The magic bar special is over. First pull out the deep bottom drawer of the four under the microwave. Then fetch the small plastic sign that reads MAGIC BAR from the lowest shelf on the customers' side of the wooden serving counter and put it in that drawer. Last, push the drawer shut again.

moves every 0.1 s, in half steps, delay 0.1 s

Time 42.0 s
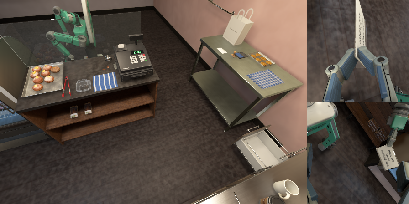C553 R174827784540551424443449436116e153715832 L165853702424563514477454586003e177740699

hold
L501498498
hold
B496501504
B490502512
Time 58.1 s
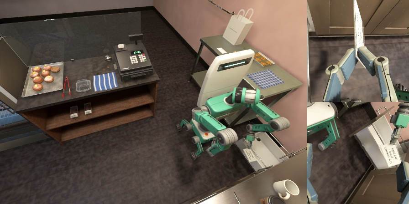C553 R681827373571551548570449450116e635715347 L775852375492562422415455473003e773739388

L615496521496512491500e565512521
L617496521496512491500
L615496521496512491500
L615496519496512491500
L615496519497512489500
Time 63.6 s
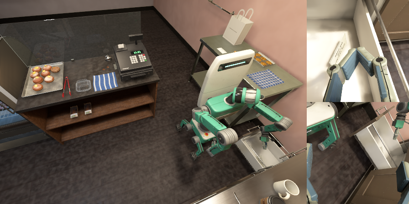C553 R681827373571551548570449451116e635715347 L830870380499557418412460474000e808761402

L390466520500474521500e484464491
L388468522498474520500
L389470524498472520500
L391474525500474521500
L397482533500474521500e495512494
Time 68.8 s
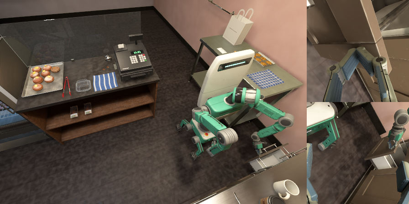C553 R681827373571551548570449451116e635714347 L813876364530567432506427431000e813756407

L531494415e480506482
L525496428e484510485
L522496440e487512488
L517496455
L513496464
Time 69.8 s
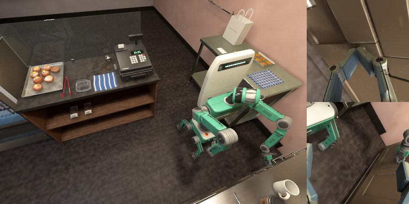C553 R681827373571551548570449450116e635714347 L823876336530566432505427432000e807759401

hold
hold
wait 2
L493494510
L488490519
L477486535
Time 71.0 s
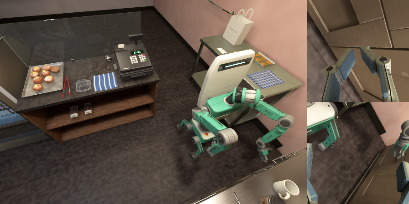C553 R681827373571551548570449451116e635714347 L814871350530567432506427432023e808752403

L441474566500500500540e494486498
L450478552500500500540e496492499
L465484536500500500537e493498496
L477488522e495498496
L488492511
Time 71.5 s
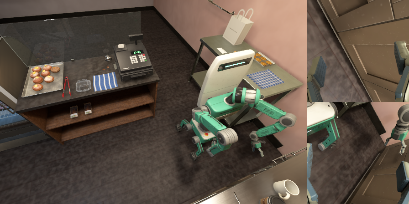C553 R681827373571551548570449451116e635715347 L800866365530567432506427432110e807748403

hold
hold
hold
hold
hold
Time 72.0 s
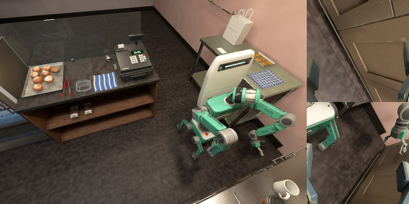C553 R681827373571551548570449451116e635715347 L799865367530567432506427431116e807748403

hold
hold
hold
hold
hold
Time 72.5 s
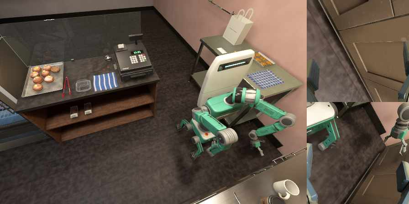C553 R681827373571551548570449451116e635715347 L799865367530567432506427431116e807748403

done
